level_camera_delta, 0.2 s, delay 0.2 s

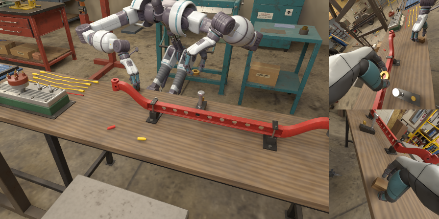R -204 727 1315, 0 100 1, 43 1 -90, 54, tips 21 21 153, 30 95 154, 5 95 155. L 148 509 1071, 0 100 -1, 95 0 30, 31, tips 20 -29 153, 30 -79 154, 6 -81 155. Base. Camera 1578, 0 58 82, 100 1 0

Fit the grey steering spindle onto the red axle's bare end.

R500523500500500500487t500506500i500493500m500492500 L500499500500500500485t504463488i499521493m500514494 B500500500
